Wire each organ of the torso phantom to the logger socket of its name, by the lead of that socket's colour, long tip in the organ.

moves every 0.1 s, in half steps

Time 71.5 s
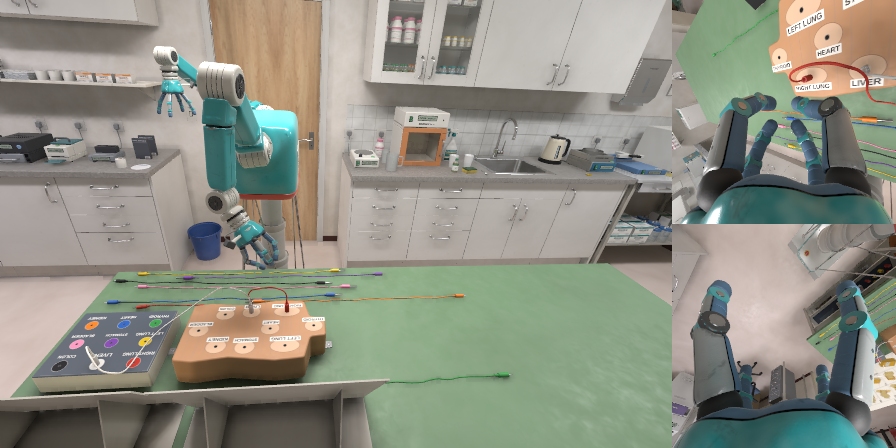C528 R328556601500600500509500400126t500427623i572500623m500572623r428500623e343535662 L457628429558579480429537440027t500520623i520500623m500480623r479500624e430514453

hold
L483502502499492507500
L460506501498484514500
L441510495498470524500
L430512491497458531500
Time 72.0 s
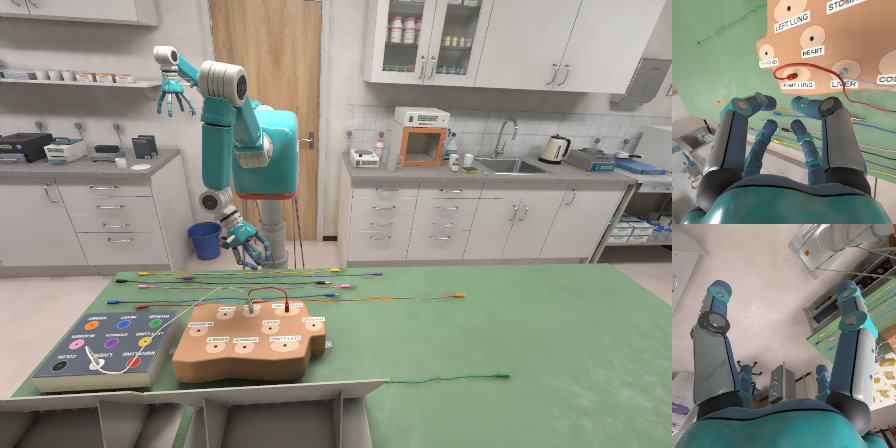C528 R328556601500600500509500400126t500427623i572500623m500572623r428500623e343534662 L449629429552584486434529431027t500520623i520500623m500480623r479500624e432514453

L427512488499450533500
L431512486501444533500
L436512486506440534500
L439510486509438533500
L443510487510438532500
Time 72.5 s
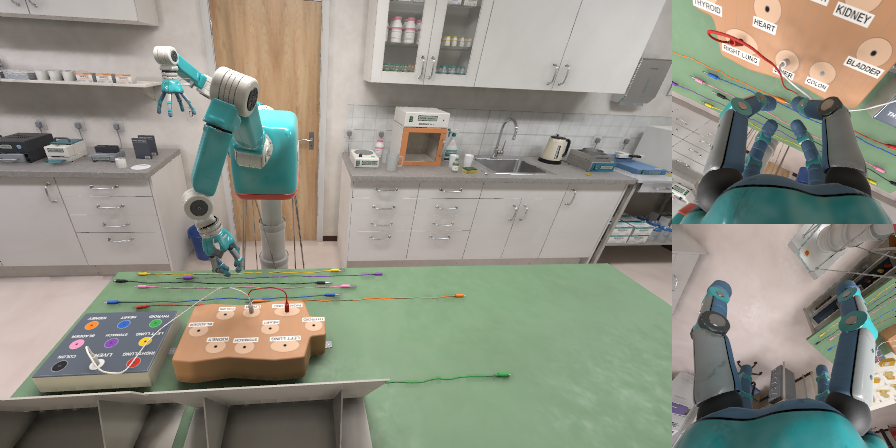C528 R328556601500600500509500400126t500427623i572500623m500572623r428500623e343534662 L431633426528596507467516407027t500520623i520500623m500480623r479500624e439518449

L446510486511438530500
L448508485514438530500
L449508486517438530500
L448510488518438528500
L448510488521438528500
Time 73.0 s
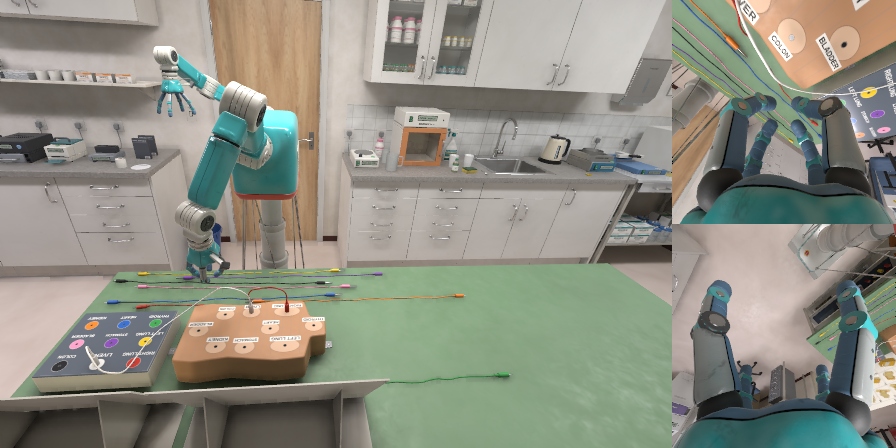C528 R328556601500600500509500400126t500427623i572500623m500572623r428500623e343534662 L414637422487596526524528407027t500520623i520500623m500480623r479500624e445526444

L448510490522438526500
L448510493524440528500
L447510495525440526500
L447510498528440526500
L446512499528440526500
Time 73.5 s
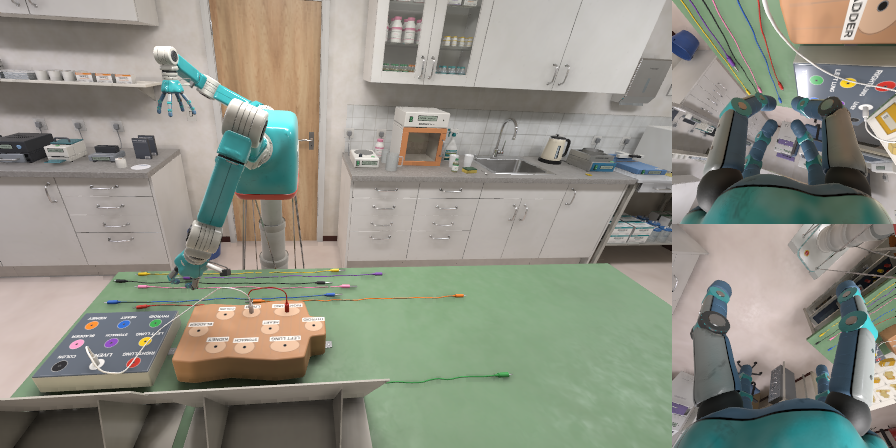C528 R328556601500600500509500400126t500427623i572500623m500572623r428500623e343534662 L398640420448581528558557442027t500520623i520500623m500480623r479500624e446535439

L445512501529442524500
L445512506533442523500
L443512509535442521500
L443512512536442520500
L442512517538444516500
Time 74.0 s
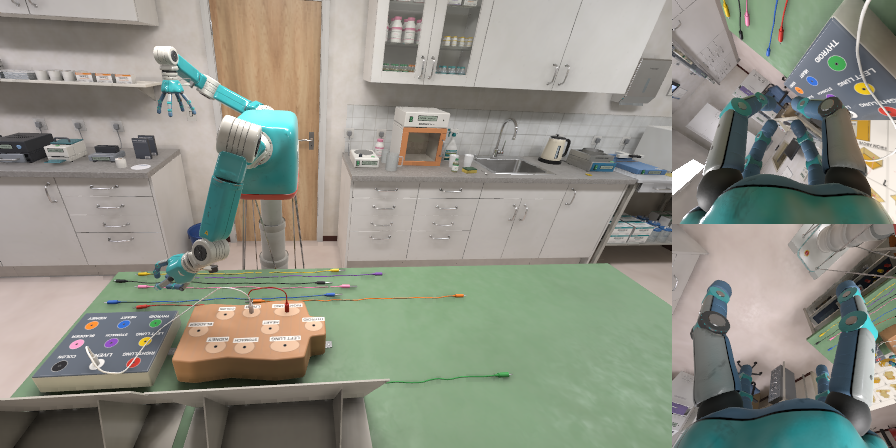C528 R328556601500600500509500400126t500427623i572500623m500572623r428500623e343534662 L382644422422561513561579497027t500520623i520500623m500480623r479500624e442543435

L439512520538444514500
L437514523539444512500
L434516529542446509500
L432518534543448505500
L425524539543450499500
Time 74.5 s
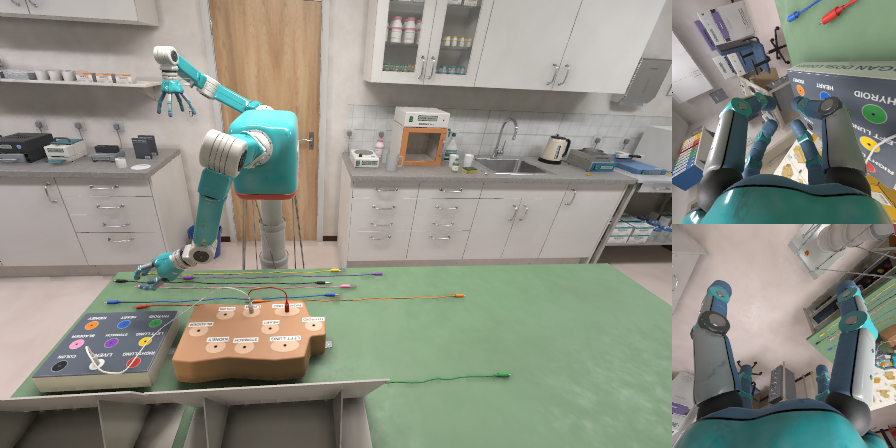C528 R328556601500600500509500400126t500427623i572500623m500572623r428500623e343534662 L364649429415553492540574554027t500520623i520500623m500480623r479500624e433552431

L420532543539454494500e428536492
L425544539530464489500
L439554532522474487500
L465552520512486486500
L488540505502494488500
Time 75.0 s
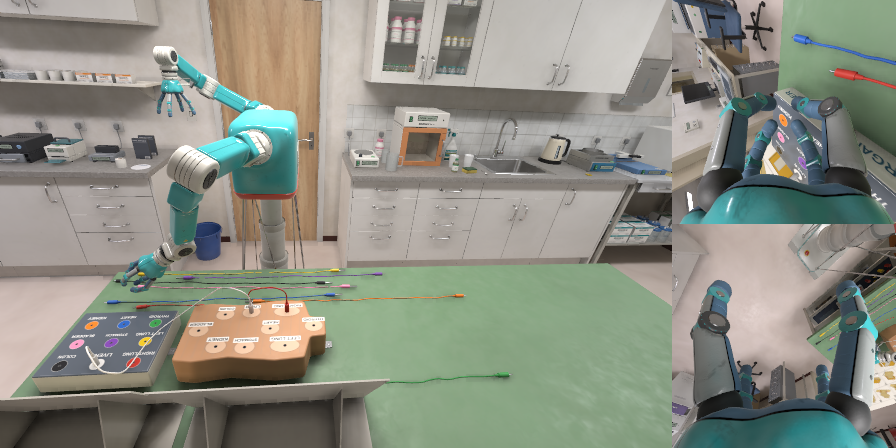C528 R327556601500600500509500400126t500427623i572500623m500572623r428500623e343534662 L346662438425564482527554580027t500520623i520500623m500480623r479500624e414562430

L500520500499498494500
hold
L503498500
hold
L502500501t500499499i498500499m500501499r502500499
L501514506t500495498i493500497m500507497r508500497
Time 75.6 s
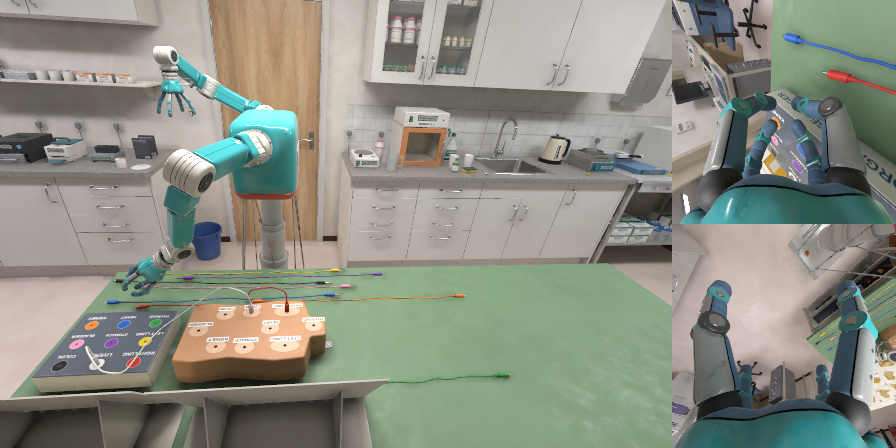C528 R328556601500600500509500400126t500427623i572500623m500572623r428500623e343534662 L346665438427565481527553580027t500520623i520500623m500480623r479500624e411564431

L499532510t500499500i499500500m500501500r502500500
L497554516500498500500t500495498i493500497m500507497r508500497
L496570523t500501501i502500501m500498501r498500501
L498570522e456562518
L498560514m500496502e467552517
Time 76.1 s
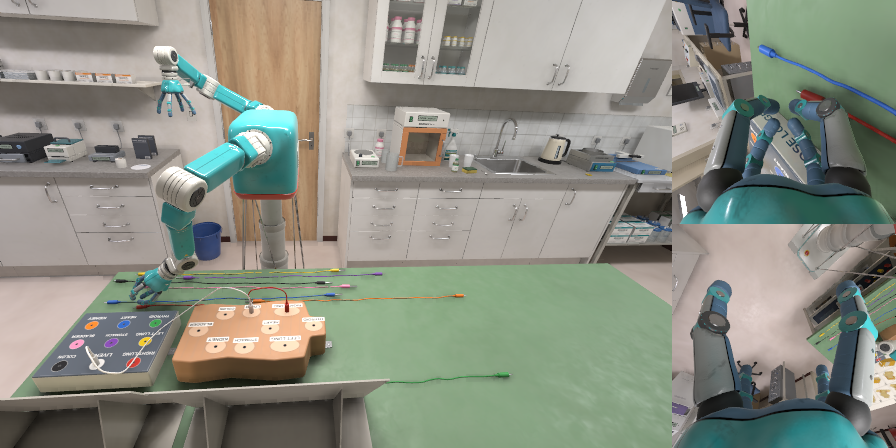C528 R328556601500600500509500400126t500427623i572500623m500572623r428500623e343534662 L345679443427565481527553580019t500517622i516500622m500484621r485500622e402577434

L499542507i502500501
L503528503
L502516501
L500510500t500496500i496500500m500504500r504500500
L503508500t500501500r499500500
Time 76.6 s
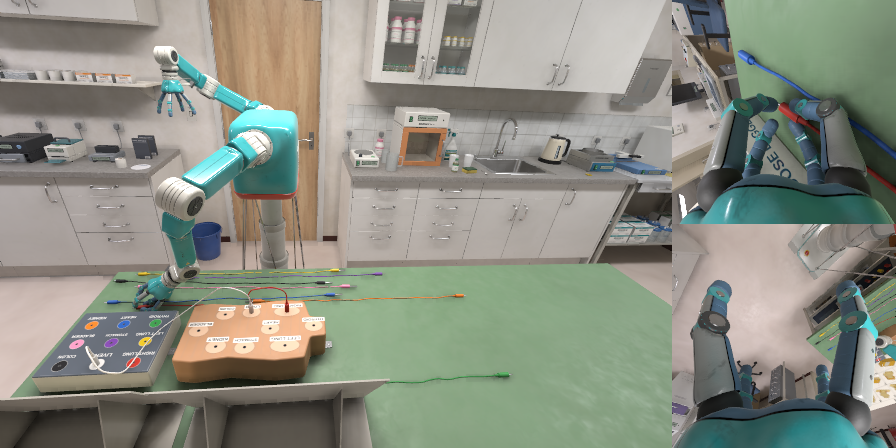C528 R328556601500600500509500400126t500427623i572500623m500572623r428500623e343534662 L345688444427565480526554580021t500516623i518500623m500482623r484500622e400584436

L503508500i495500500m500505500
L503508500i495500500m500505500
L504508501t500502501i495500500m500505500
Li495500500m500505500
Li495500500m500505500
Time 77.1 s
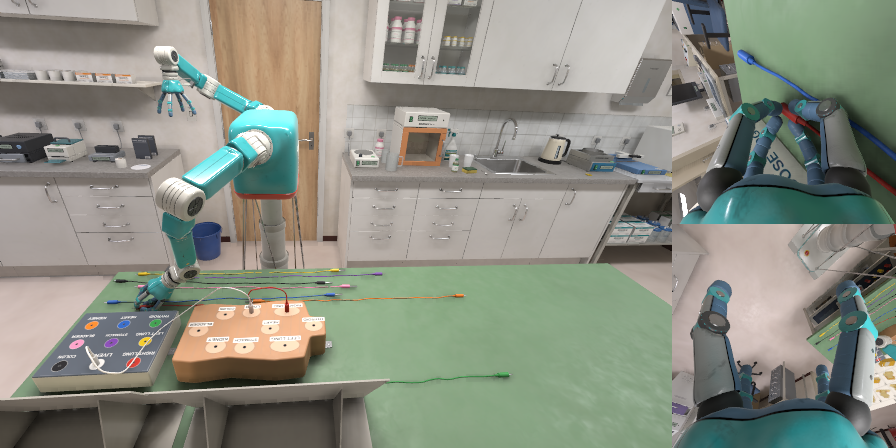C528 R328556601500600500509500400126t500427623i572500623m500572623r428500623e343534662 L345688444426565480526554580014t500516622i511500623m500489623r484500622e400585436

Li495500500m500505500
Li495500500m500505500
Li494500499m500506499
Lt500489495i481500487m500519487r516500492
Lt500477485i466500467m500534467r532500476
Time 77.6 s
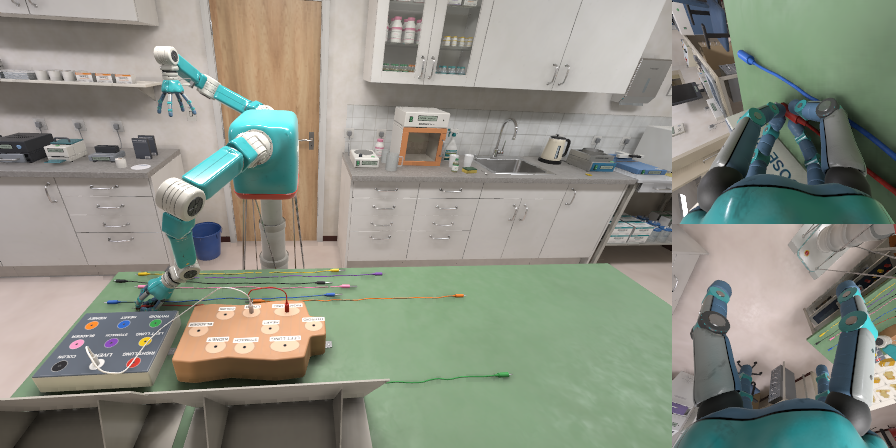C528 R328556601500600500509500400126t500427623i572500623m500572623r428500623e343534662 L345689444427565480526554580008t500516622i506500624m500494624r485500622e400585436

L504508501501500498500t500469475i460500449m500540449r540500460
Lt500470475i460500451m500539452r538500462
L504506501r539500460
L504500501
L506492502
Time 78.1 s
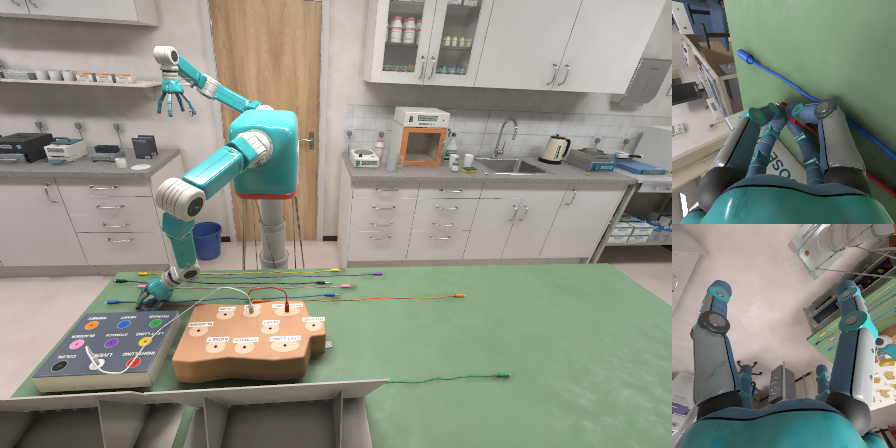C528 R328556601500600500509500400126t500427623i572500623m500572623r428500623e343534662 L345688444426565480526554580002t500512620i505500622m500496621r486500621e400584436

L507480501
L507466501t500474480i462500456m500537458r538500464
L507462504t500479485i466500466m500533468r533500473
L506466502t500480487i468500470m500531471r531500476
L503480500
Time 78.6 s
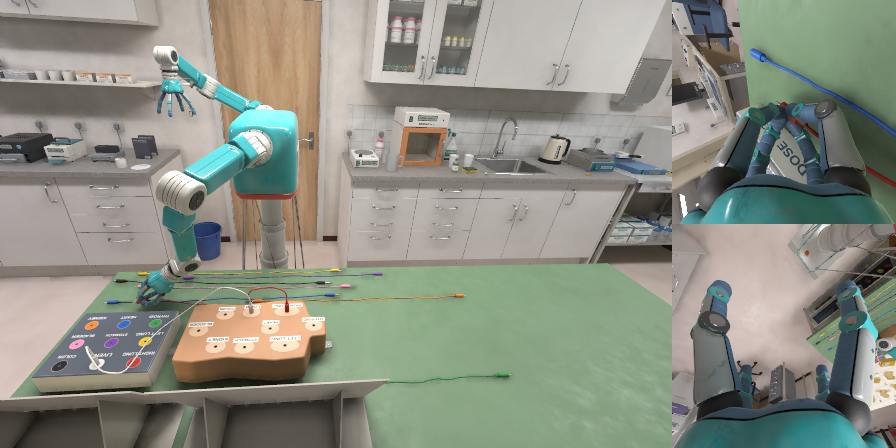C528 R328556601500600500509500400126t500427623i572500623m500572623r428500623e343534662 L347682444427566480526553580002t500512620i505500622m500496621r486500621e403578434

hold
hold
hold
hold
L506478502502498501500
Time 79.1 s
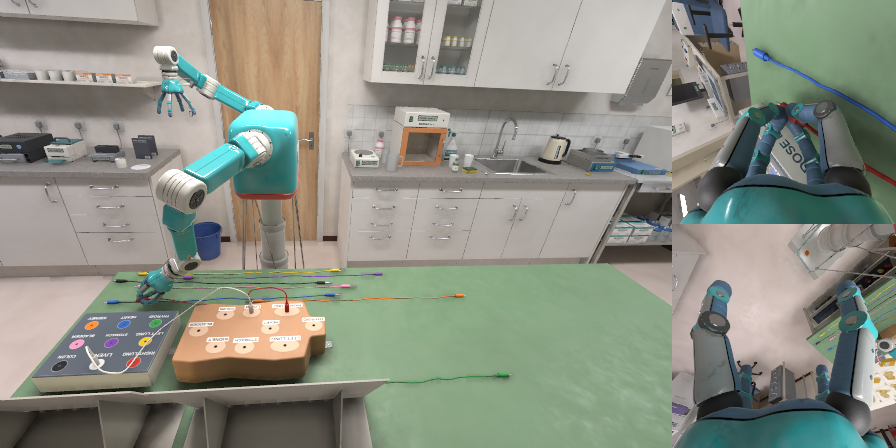C528 R328556601500600500509500400126t500427623i572500623m500572623r428500623e343534662 L347681444427566480526553580002t500512620i505500622m500496621r486500622e403578433

L509458502503500503500
L514434499493510502500
Re500502500 L521416494482520500500e542432488
L522408480469526500500e556424489
L521412463459530499500
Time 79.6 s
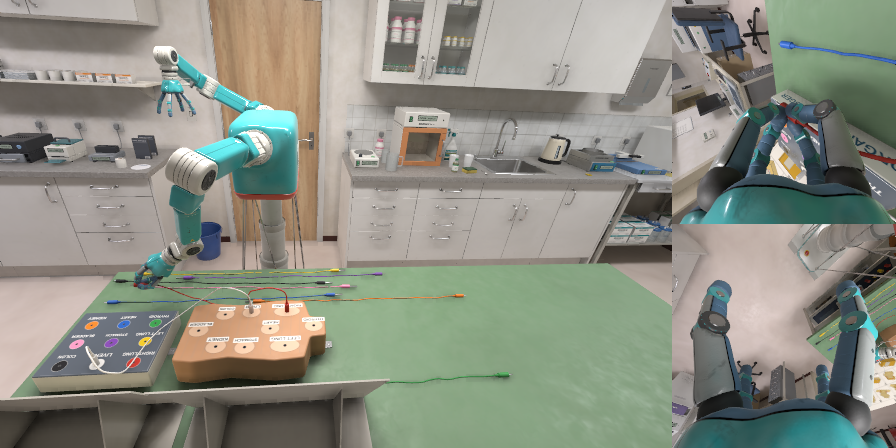C528 R328556601500600500509500400126t500427623i572500623m500572623r428500623e343534662 L351660441424562481538565566002t500512620i505500622m500496621r486500622e413563430

L520428449450532495500
L517446439444532492500
L511460434442534491500
L508472431442532488500
L507480433442532485500
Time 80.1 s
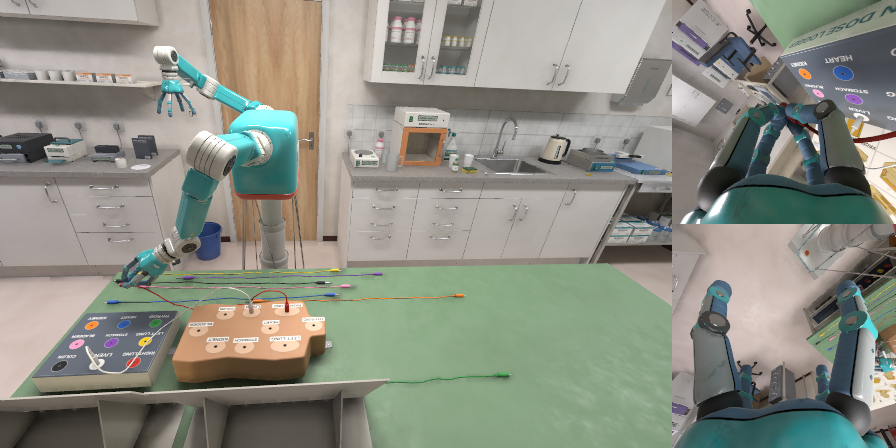C528 R328556601500600500509500400126t500427623i572500623m500572623r428500623e343534662 L354649426422558475556581517002t500512620i505500622m500496621r486500622e427552431

L507484435443532484500
L510486435443530481500
L513486435444530479500
L514486436445530478500
L519484437444530477500
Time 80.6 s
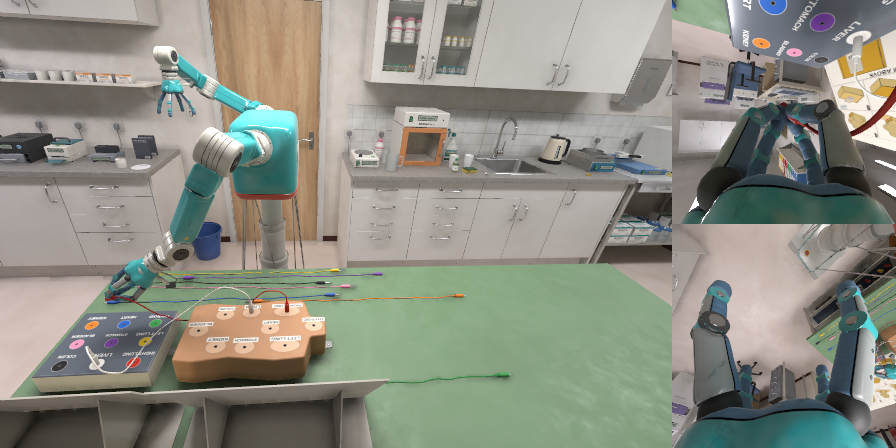C528 R328556601500600500509500400126t500427623i572500623m500572623r428500623e343534662 L357645406425557467565559453002t500512620i505500622m500496621r486500622e431550431

L526484438444530474500
L532482440445530472500
L542480444449528470500
L552478447450528469500
L564480449452528467500
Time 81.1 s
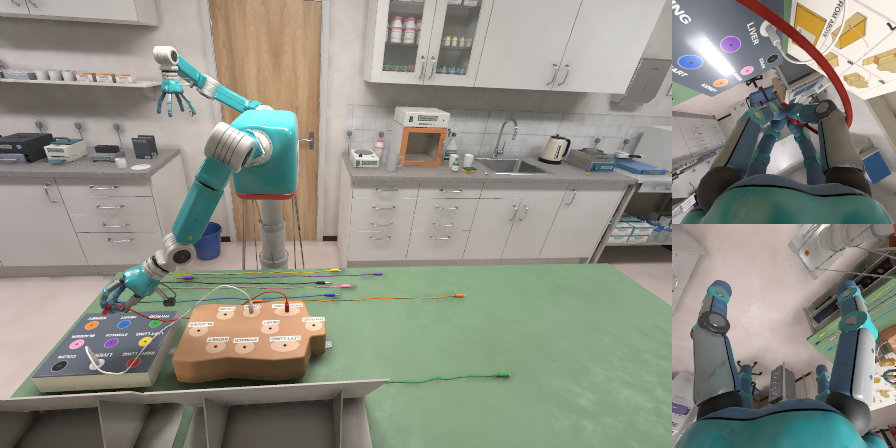C528 R328556601500600500509500400126t500427623i572500623m500572623r428500623e343534662 L368640390431560460556509417002t500512620i505500622m500496621r486500622e437547433

L568488453454526464500
L560514462461528459500
L547542472468530455500
L525570482476530457500
L508586494485526462500
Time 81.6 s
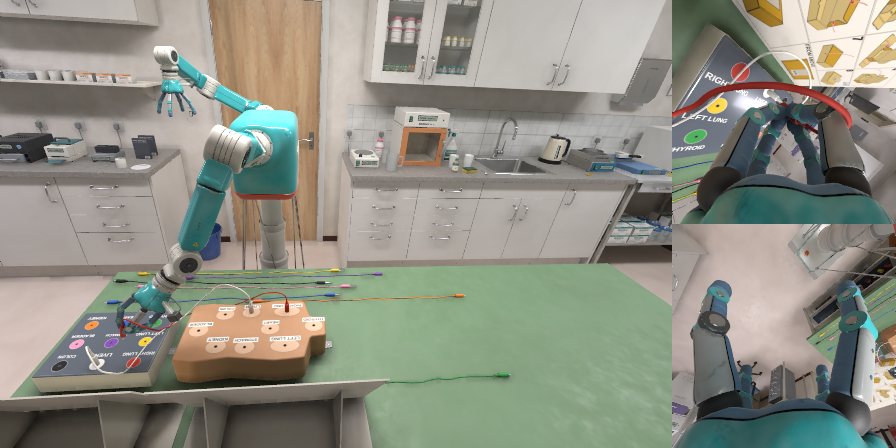C528 R328556601500600500509500400126t500427623i572500623m500572623r428500623e343534662 L381651382444571458525466409002t500512620i505500622m500496621r486500622e436548432

L500580500492520472500
L500564500495512481500
L501546498499506486500
L501528498499504492500
L503512500498502496500
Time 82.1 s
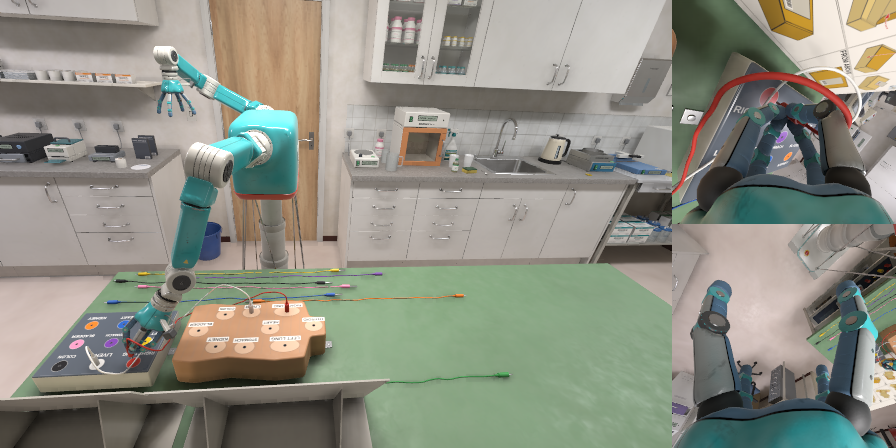C528 R328556601500600500509500400126t500427623i572500623m500572623r428500623e343534662 L381665382451578461511461409002t500512620i505500622m500496621r486500622e425558430

L502502501
hold
hold
hold
hold
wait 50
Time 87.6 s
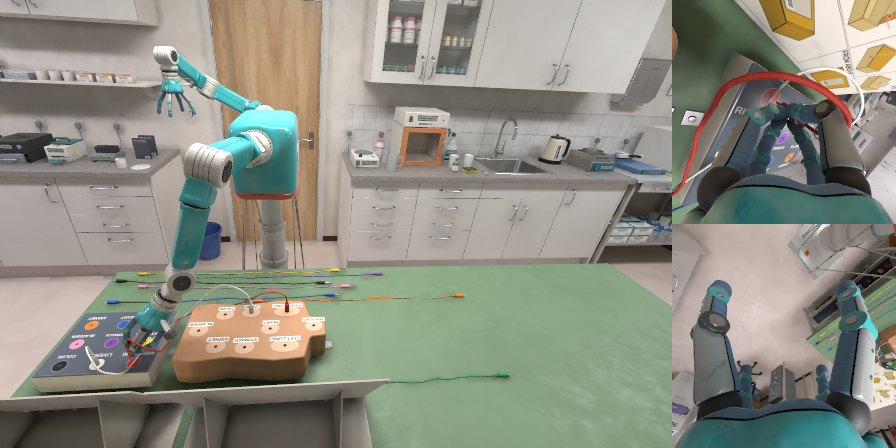C528 R328556601500600500509500400126t500427623i572500623m500572623r428500623e343534662 L381666382452578460511460409002t500512620i505500622m500496621r486500622e424558430

hold
hold
hold
hold
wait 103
Le511504499
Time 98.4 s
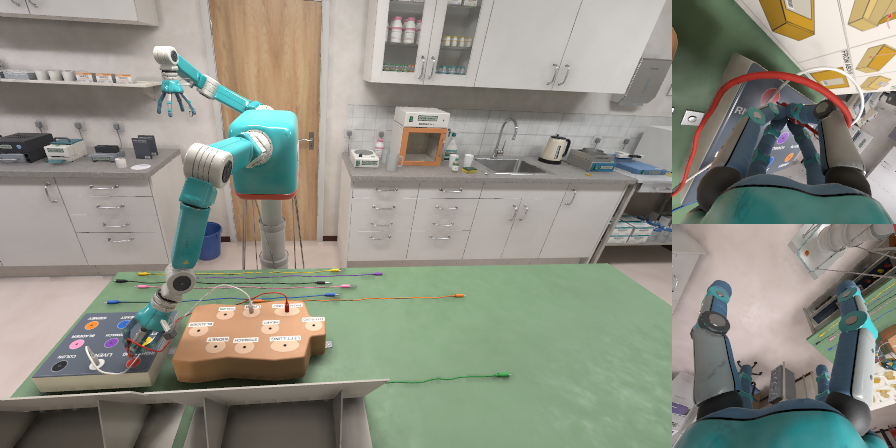C528 R328556601500600500509500400126t500427623i572500623m500572623r428500623e343534662 L381666382452578460511460409002t500511620i505500622m500497621r486500622e424558430

hold
L503496500e514504499
Le514504499
L501496498
L498496499500502500500e513502500
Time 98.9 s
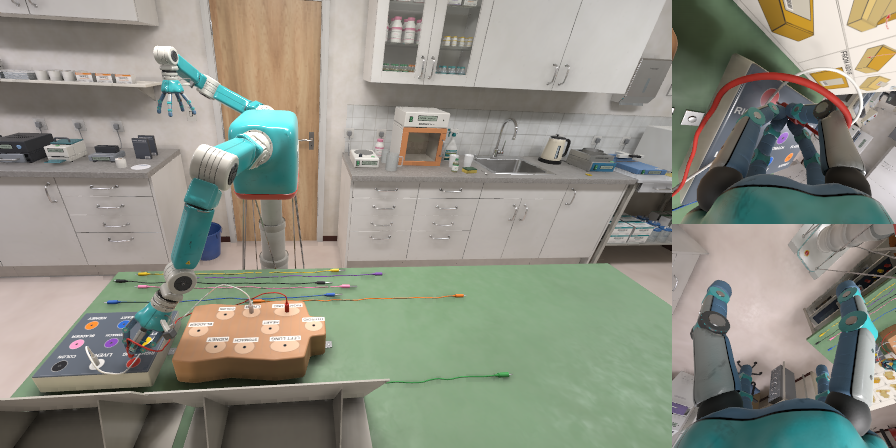C528 R328556601500600500509500400126t500427623i572500623m500572623r428500623e343534662 L381666382451578460511460409002t500511620i505500622m500497621r486500622e428559429

L492500501498502499500e506506499
L485510503495500496500e488514498
L479514503
L489512501498500499500
L498510499
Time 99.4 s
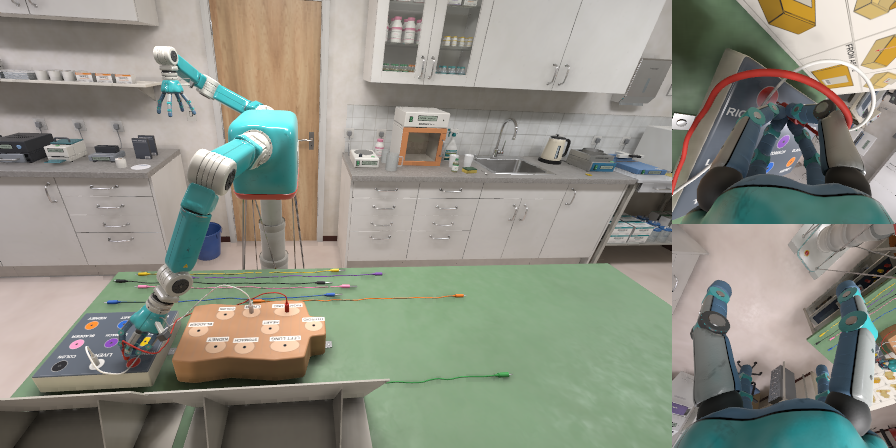C528 R327556601500600500509500400126t500427623i572500623m500572623r428500623e343534662 L377669382453578459509458410002t500511620i505500622m500497621r486500622e426562429

L500508500501500498500
L506504499504500495500
L517500501505500494500t500479485i465500466m500532468r534500472
L526500501506500492500t500476481i463500460m500535462r537500467
L527500499509500489500t500474478i461500454m500537456r539500461
